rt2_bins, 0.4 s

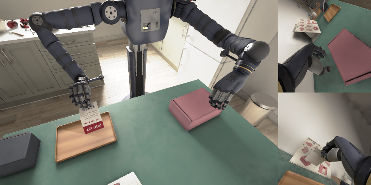R 473 -439 1013, 94 1 -34, 34 0 94, 0, tips 15 43 124, 20 54 125, 4 53 125, -12 50 121, -27 50 109. L 656 75 1003, 21 -1 -98, -8 100 -3, 40, tips 15 -19 124, 21 -74 125, 4 -74 125, -13 -75 122, -28 -77 109. Base. Camera 877 -373 1419, -67 26 -70, 37 93 0

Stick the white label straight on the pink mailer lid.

0 138 200 128 128 129 131 255 128 128 128 128 128 128 128 128 128 128 128 128 128 128 128 128 128 128 128 128 128 149 128 128 128 128 128 128 128 128 128 128 128 128 128 128 128 128 128 128
